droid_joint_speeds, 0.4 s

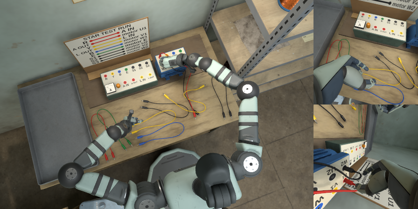R joints 97 29 65 68 12 -19 -147, 691 -79 1039, 72 12 -68, -15 99 1, 18, tips 13 18 104, 13 60 105, 6 37 62, -8 34 56. L joints 120 55 52 128 47 4 40, 426 150 1011, -7 -76 -65, -57 -51 65, 17, tips 12 -19 105, 13 -60 105, 6 -37 63, -9 -34 56. Torso joints 814. Base. Camera 180 129 2268, 23 -7 -97, -32 -95 0

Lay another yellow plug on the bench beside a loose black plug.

[0.11, 0.10, 0.13, 0.21, 0.20, 0.12, 0.10, 0.78, 0.000, 0.000, 0.000, 0.000, 0.000, 0.000, 0.000, 0.000, 0.000, 0.000, 0.000, 0.000, 0.01, 0.00, 0.00, 0.00, 0.01, -0.01, 0.00, 0.79, 0.000, 0.000, 0.000, 0.000, 0.000, 0.000, 0.000, 0.000, 0.000, 0.000, 0.000, 0.000, -0.003, 0.000, 0.000, 0.000]
